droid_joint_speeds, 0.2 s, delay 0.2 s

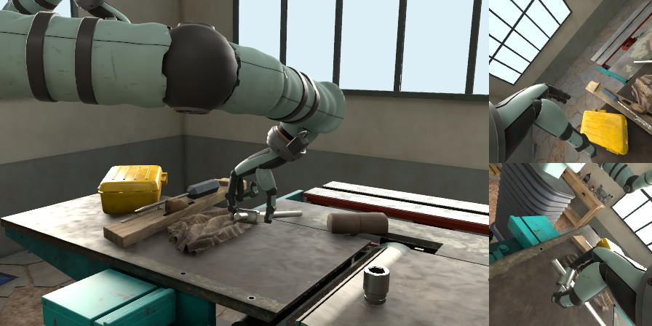R joints 67 74 -66 66 -84 105 48, 497 -391 85, -7 -2 -100, -20 98 -1, 30, tips 13 7 104, 14 63 105, 5 38 53. L joints 94 19 -35 83 99 -147 116, 561 -18 333, 0 0 -100, -100 0 0, 81, tips 13 10 103, 18 -89 104, 3 -90 105. Torso joints 218. Camera -136 -827 325, 80 57 -20, 58 -82 1

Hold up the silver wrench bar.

[0.34, 0.01, -0.07, -0.08, -0.11, 0.42, 0.09, 0.82, 0.000, 0.000, 0.000, 0.000, 0.000, 0.000, 0.000, 0.000, 0.000, 0.00, 0.00, 0.00, 0.00, 0.00, 0.00, 0.00, 0.00, 0.000, 0.000, 0.000, 0.000, 0.000, 0.000, 0.000, 0.000, 0.000, 0.000]
